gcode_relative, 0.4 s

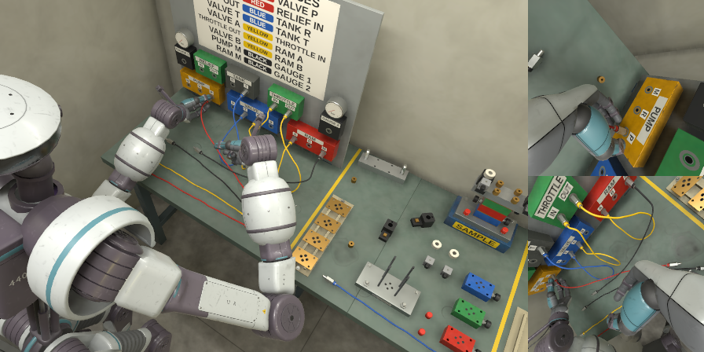R 594 -68 1024, -5 93 -36, 40 -31 -86, 16, tips 22 33 153, 23 83 155, 9 54 93. L 832 214 902, 97 -22 -10, 0 -41 91, 35, tips 21 -30 153, 34 -85 155, 9 -86 154. Base. Camera -68 -651 2067, 50 32 -80, 56 -83 2

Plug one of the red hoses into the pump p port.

T1 G91 G1 X0.0 Y0.0 Z0.0 A0.0 B0.0 C0.0 S15.9
T2 G91 G1 X0.0 Y0.0 Z0.0 A0.0 B0.0 C0.0 S22.2
T2 M100 (thumb) 0.2 -2.9 0.0
T2 M100 (index) 0.0 5.3 0.0
T2 M100 (middle) 0.0 4.0 0.0
